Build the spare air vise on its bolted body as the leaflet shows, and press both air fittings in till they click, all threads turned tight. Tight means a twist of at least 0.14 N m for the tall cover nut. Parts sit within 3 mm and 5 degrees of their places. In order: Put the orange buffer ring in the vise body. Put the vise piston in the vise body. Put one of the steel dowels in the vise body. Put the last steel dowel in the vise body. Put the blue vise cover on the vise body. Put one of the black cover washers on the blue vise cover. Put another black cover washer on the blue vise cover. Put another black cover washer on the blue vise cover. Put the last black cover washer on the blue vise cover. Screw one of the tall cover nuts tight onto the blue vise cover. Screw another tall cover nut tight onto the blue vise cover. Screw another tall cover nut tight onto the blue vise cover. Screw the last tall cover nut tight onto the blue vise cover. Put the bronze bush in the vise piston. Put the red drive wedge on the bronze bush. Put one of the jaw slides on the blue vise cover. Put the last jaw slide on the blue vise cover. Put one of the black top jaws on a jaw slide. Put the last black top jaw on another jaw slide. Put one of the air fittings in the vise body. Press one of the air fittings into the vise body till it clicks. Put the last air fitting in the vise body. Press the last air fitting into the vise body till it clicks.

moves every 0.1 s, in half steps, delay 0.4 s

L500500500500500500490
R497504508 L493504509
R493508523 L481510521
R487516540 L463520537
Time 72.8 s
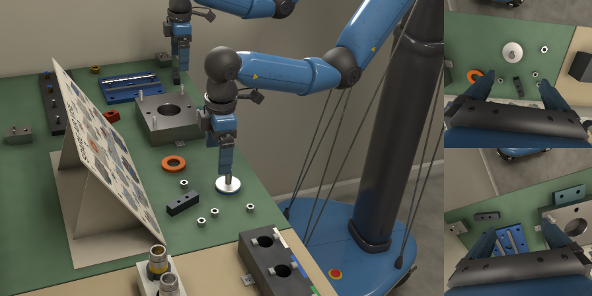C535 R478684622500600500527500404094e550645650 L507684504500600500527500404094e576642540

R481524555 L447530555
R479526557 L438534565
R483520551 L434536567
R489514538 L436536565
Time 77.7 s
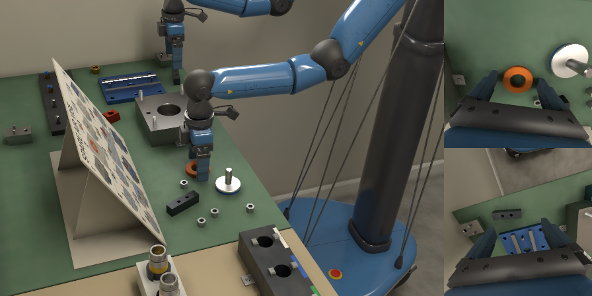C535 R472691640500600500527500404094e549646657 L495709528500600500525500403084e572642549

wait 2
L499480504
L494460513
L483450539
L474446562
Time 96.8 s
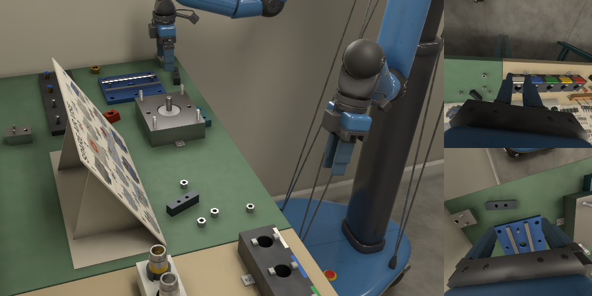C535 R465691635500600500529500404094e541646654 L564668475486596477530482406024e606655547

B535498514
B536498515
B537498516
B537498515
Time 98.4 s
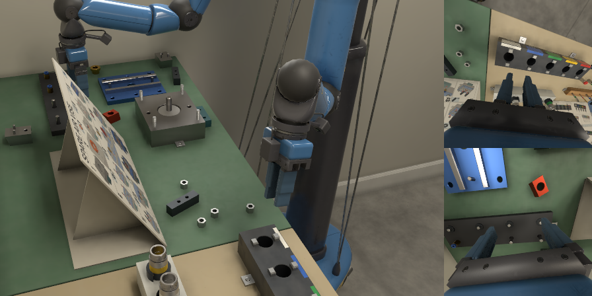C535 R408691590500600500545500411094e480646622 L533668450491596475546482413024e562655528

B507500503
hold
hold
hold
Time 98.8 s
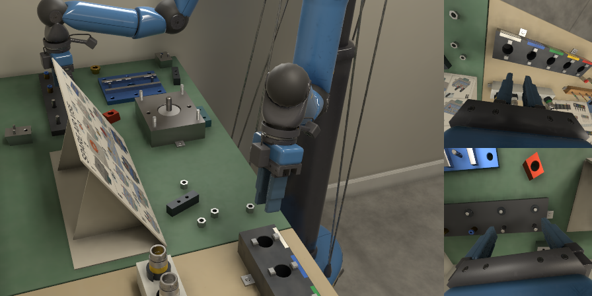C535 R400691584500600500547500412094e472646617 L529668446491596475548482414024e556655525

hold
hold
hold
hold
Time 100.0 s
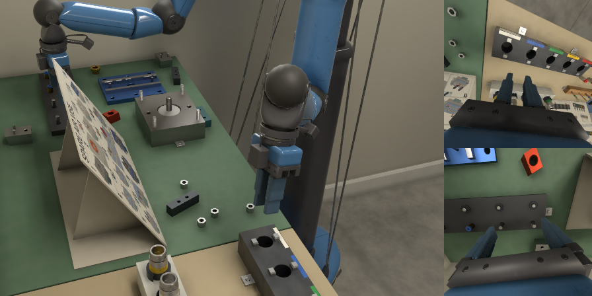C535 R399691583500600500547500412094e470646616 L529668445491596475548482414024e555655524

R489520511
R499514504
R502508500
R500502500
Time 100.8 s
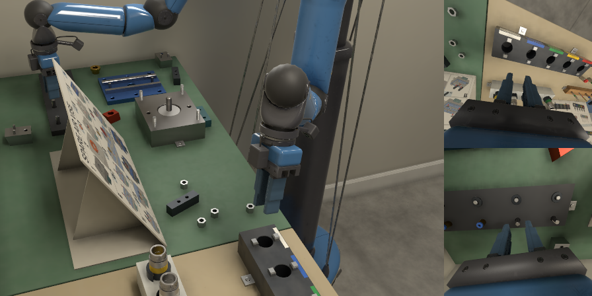C535 R390697592500600500547500412032e465643618 L528668445491596475548482414024e555655524

R502522500
R500528502
R500526502
R500522502
R500514500
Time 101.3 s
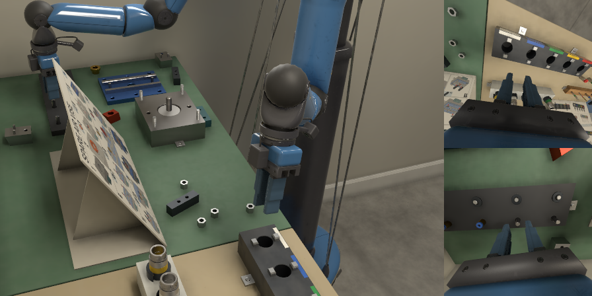C535 R390698592500600500547500412032e465643618 L528668446491596475548482414024e555655524

R500506500
hold
hold
R500500500500500500468
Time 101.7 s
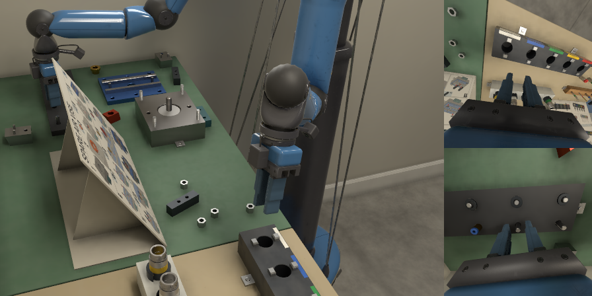C535 R390704592501600500547500412032e465644619 L528668445491596475548482414024e555655524

hold
hold
hold
hold
hold
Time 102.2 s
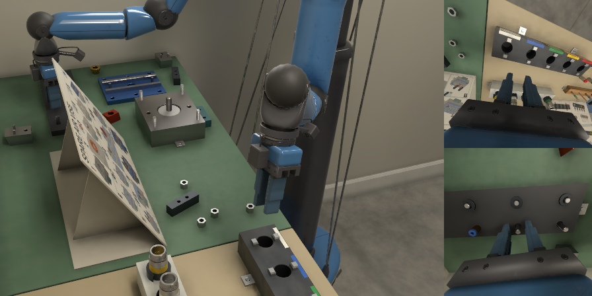C535 R390705592500600500547500412032e465644619 L528668445491596475548482414024e555655524

hold
hold
R502478502
R506458501
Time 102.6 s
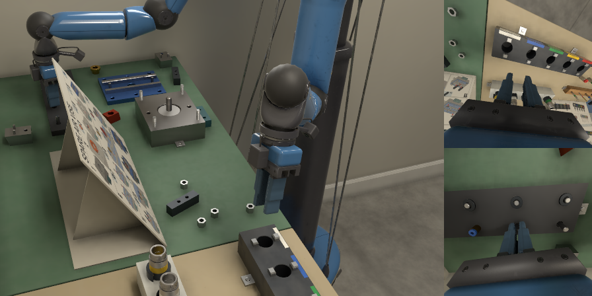C535 R390705592500600500547500412009e465644619 L528668445491596475548482414024e555655524

R532450498
R562448494500500500500
R584456493
R594466494
R596470493500500500500
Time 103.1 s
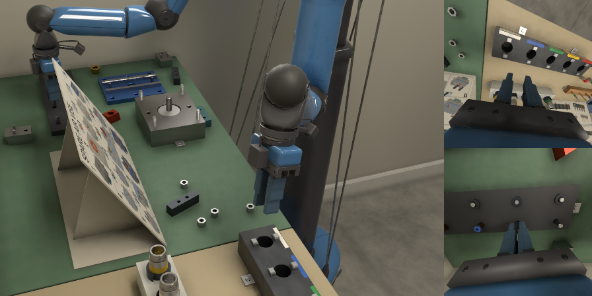C535 R392699592500600500547500412009e466644619 L528668445491596475548482414024e555655524

R596472491498500502500
R596472491495500507500
R596472491491500511500
R596476491491500511500
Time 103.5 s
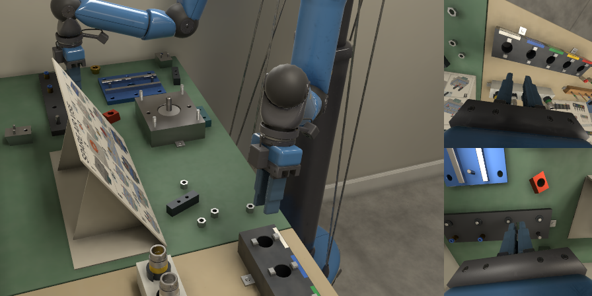C535 R410690590499600500547500412009e479650621 L529668445491596475548482414024e555655524

R598480491493500507500
R598484491492500503500
R598488491494500501500
R600492491496500499500
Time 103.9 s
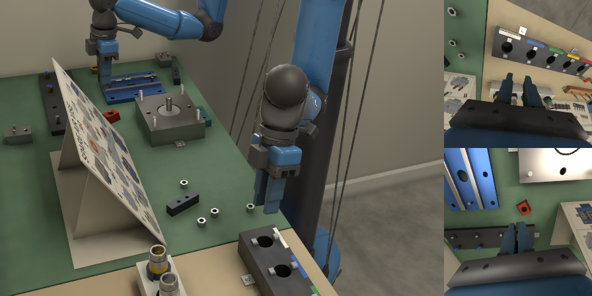C535 R431683588492600495547500412009e497655627 L528668445491596475548482414024e555655524

R602496491497500496500
R602498491497500494500
R602502493499500492500
R596512493503498490500
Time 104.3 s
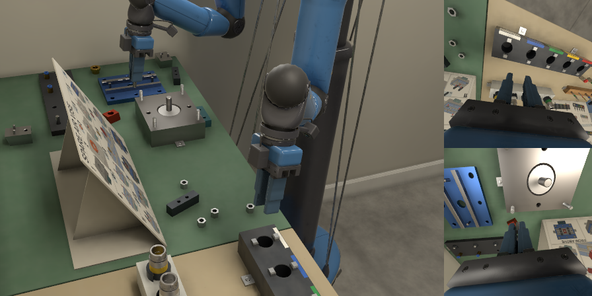C535 R452680586489599491547498412009e513656637 L529668445491596475548482414024e555655524

R586524495507498489500
R560538498511500490500
R534548501513500490500
R516540502511500492500
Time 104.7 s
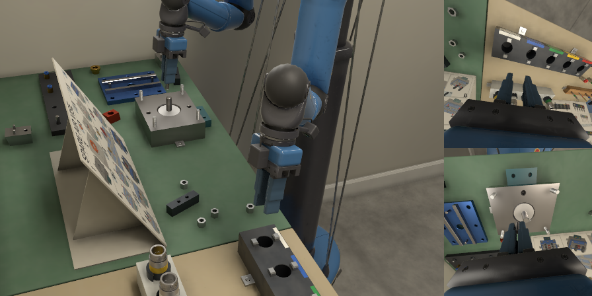C535 R475680584492599491547495412009e520655649 L529668446491596475548482414024e555655524

R506526499
R502512500
hold
hold
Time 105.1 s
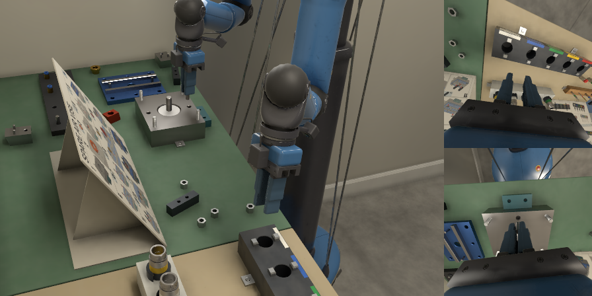C535 R486688584499600499547499412009e519654654 L528668446491596475548482414024e555655524

R500500500
hold
hold
R500500500
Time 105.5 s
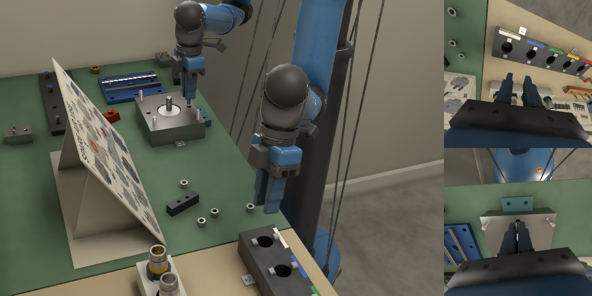C535 R486691584500600500547500412009e518654654 L529668446491596475548482414024e555655524

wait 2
R500504500
R500508500
R500508500
R500508500
R502508500
R502510500
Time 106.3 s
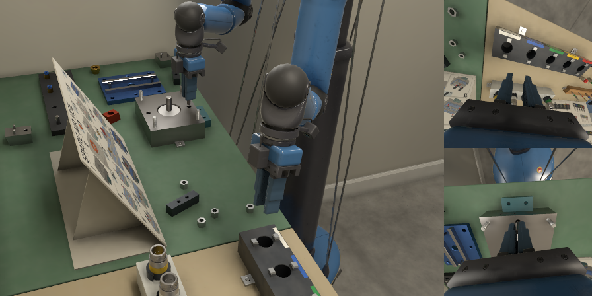C535 R486691584500600500547500412009e518654654 L529668446491596475548482414024e555655524

R500510500
R500508500
R500508500
R500508500
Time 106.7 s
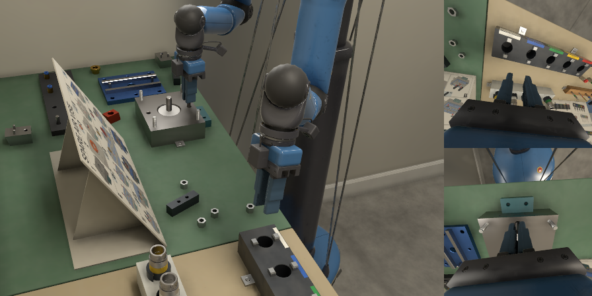C535 R487693584500600500547500412009e519654655 L528668445491596475548482414024e555655524

R500508500
R500508500
R500506500
hold
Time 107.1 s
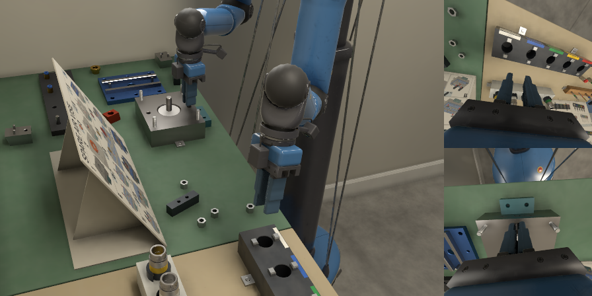C535 R487696584500600500547500412009e519653655 L528668445491596475548482414024e555655524

hold
R500500500
hold
hold
hold
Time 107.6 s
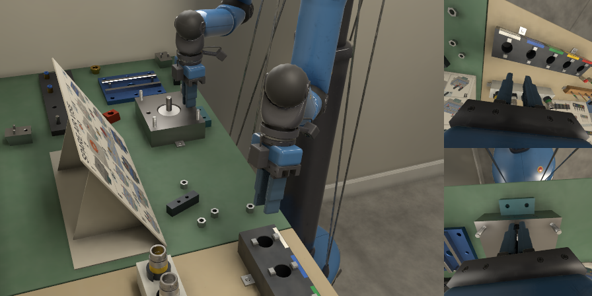C535 R487697584500600500547500412009e519653656 L529668446491596475548482414024e555655524

R500500500500500500510
R500500500500500500509
hold
R500502500
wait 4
R500496500 L500496500
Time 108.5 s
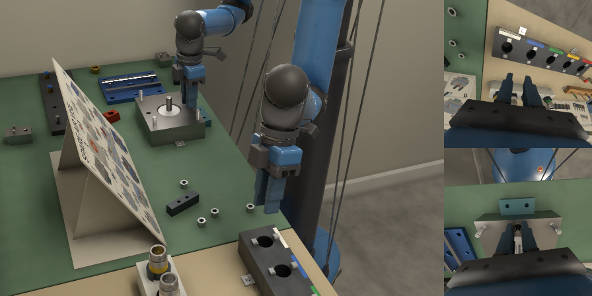C535 R487697584500600500547500412019e519653656 L528668445491596475548482414024e555655524

R500484500e500486500 L500486500e500486500
R500468498e500468500 L500470500e500468502
R500456498e500458498 L500456500e500458500
R500452500e500458498 L500450502e499458496
R500452502e500460500 L500450500e499458496
R500460500e500460500 L500460500e500460500
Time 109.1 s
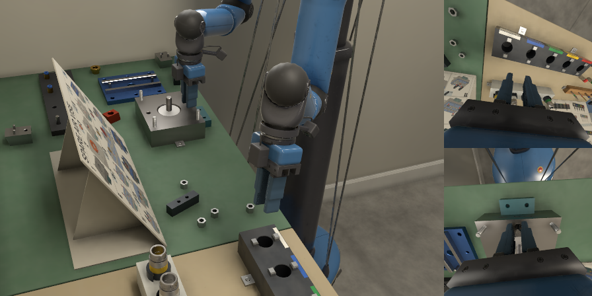C535 R487695584500600500547500412018e519652656 L528667445491596475548482414024e555654524

R500474500e502460502 L500474500e503462508
hold
hold
hold
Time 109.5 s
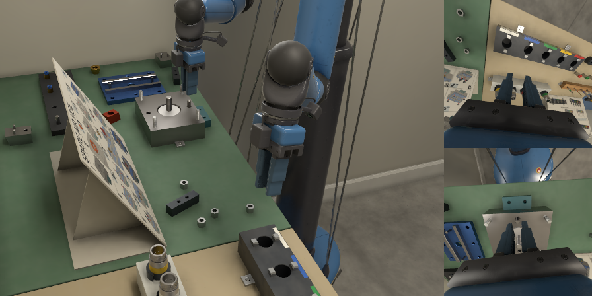C535 R487685584500600500547500412018e519643655 L528656446491596475548482414024e555644523

hold
hold
R479500497500500500514
R457504494
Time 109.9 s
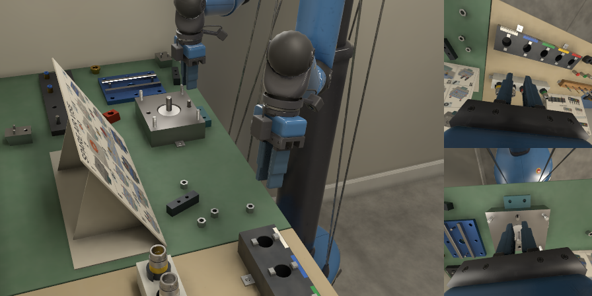C535 R487682584500600500547500412018e519638655 L528653446491596475548482414024e555640524

R432508489
R411510486
R401512485
R399512485
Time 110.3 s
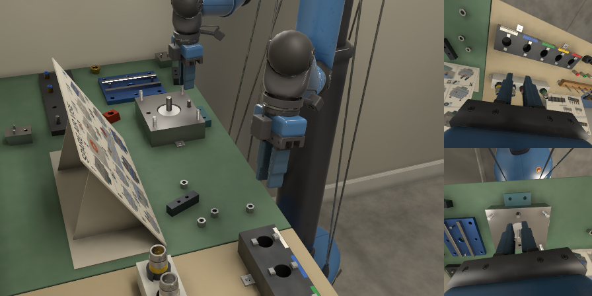C535 R483682583500600500547500412018e519638654 L529653446491596475548482414024e555640524

R399510485
R399510485
R399512485
R399512485
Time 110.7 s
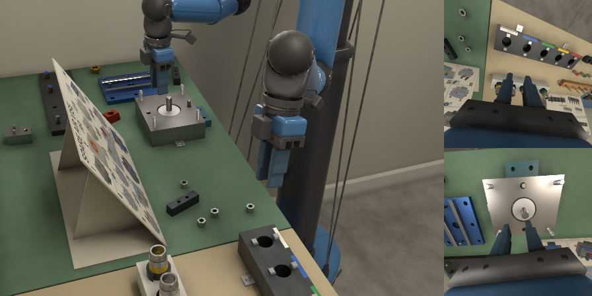C535 R464685580501600500547500412032e516641642 L528653445491596475548482414024e555640524

R399510485
R399510483
R399512483
R399512485
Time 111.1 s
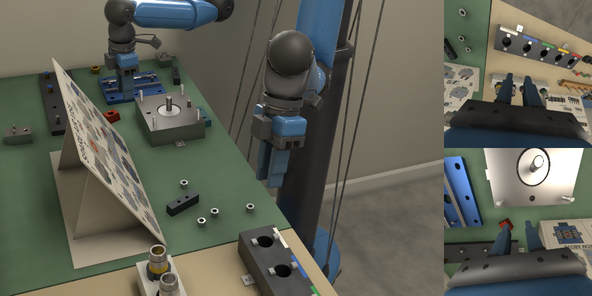C535 R442687577501600500547500412032e504641629 L528653446491596475548482414024e555640524

R403510485
R409510486
R426516488
R446520491
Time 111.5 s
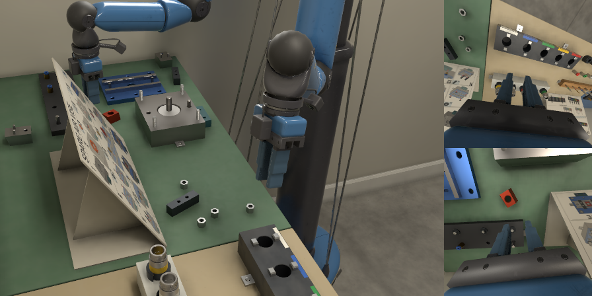C535 R419690574501600500547500412032e487637619 L528653446491596475548482414024e555640524

R471522494
R490520497
R500512498
hold
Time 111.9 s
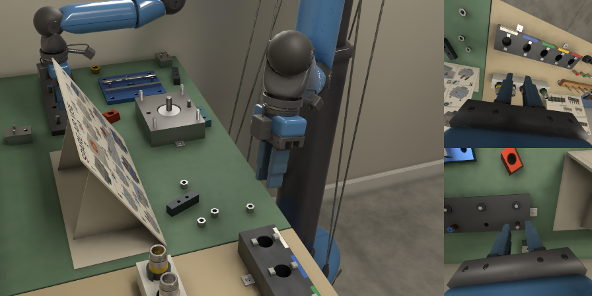C535 R401694571501600500547500412032e471630612 L528653446491596475548482414024e555640524

hold
hold
hold
R500510500
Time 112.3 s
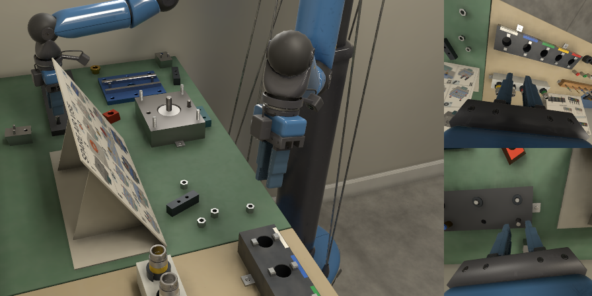C535 R398697571500600500547500412032e467627610 L528653446491596475548482414024e555640524

R500520500
R500526500
R500526500
R500522500
R500514500
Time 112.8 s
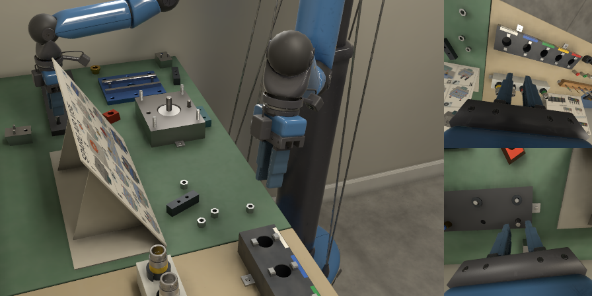C535 R398698571500600500547500412032e467627610 L528653446491596475548482414024e555640524

R500506500
hold
hold
R502498500500502500468
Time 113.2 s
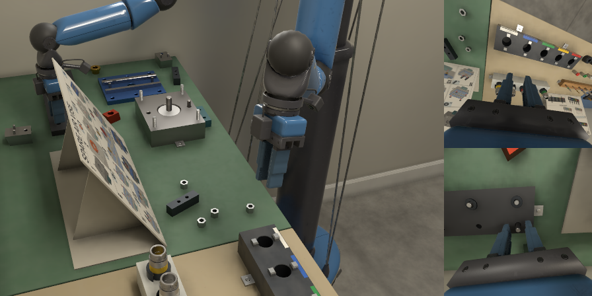C535 R398704571500600500547500412032e466626609 L528653446491596475548482414024e555640524

hold
R500500500
hold
hold
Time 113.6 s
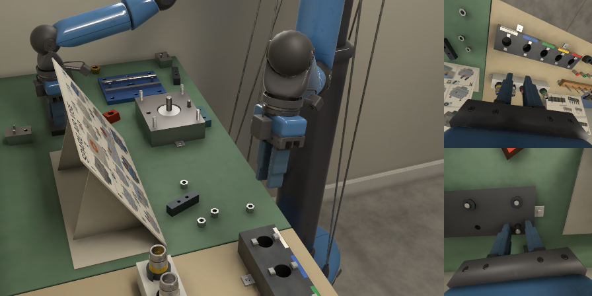C535 R398705571500600500547500412032e466626609 L528653446491596475548482414024e555640524

hold
hold
hold
hold
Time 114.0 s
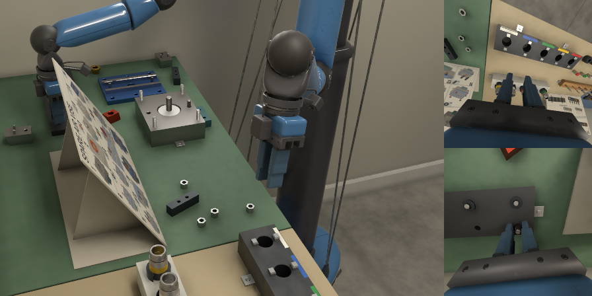C535 R398705571500600500547500412012e466626609 L528653446491596475548482414024e555640524

hold
R502478500
R508458501
R539454503
R571458505
R592468506
